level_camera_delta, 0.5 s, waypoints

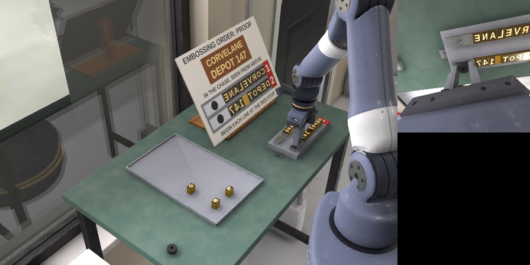R 291 824 1068, 0 100 0, 52 0 85, 25. Base. Camera 874, -1 60 80, 100 2 0

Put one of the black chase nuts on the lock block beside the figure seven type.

R500502499500561500515 B500500500
